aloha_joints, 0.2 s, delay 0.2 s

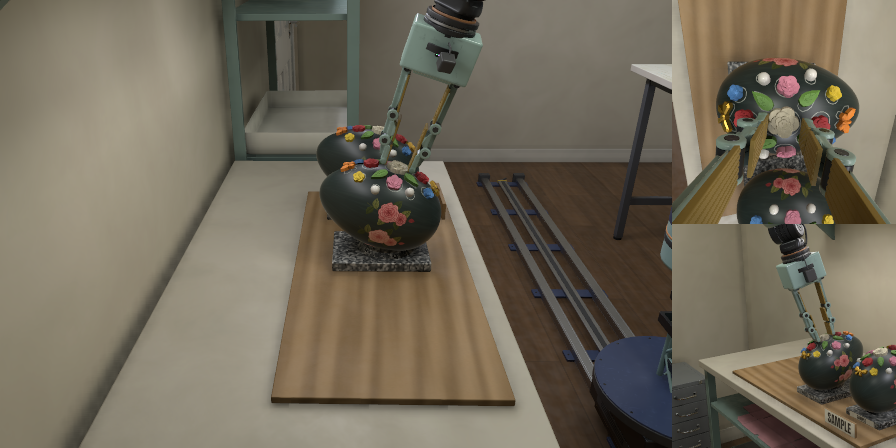R joints -27 39 88 -19 42 -44, 883 345 1086, 28 -10 -95, 95 -10 29, 42. Torso joints 149. Base. Camera 966 1412 1446, 3 -90 -43, -100 -3 -1
[-0.466, 0.680, 1.533, -0.331, 0.741, -0.763, 0.24, 0.149, 0.000, 0.000, 0.000]

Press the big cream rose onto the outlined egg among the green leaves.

[-0.469, 0.676, 1.541, -0.359, 0.723, -0.738, 0.24, 0.149, 0.000, 0.000, 0.000]
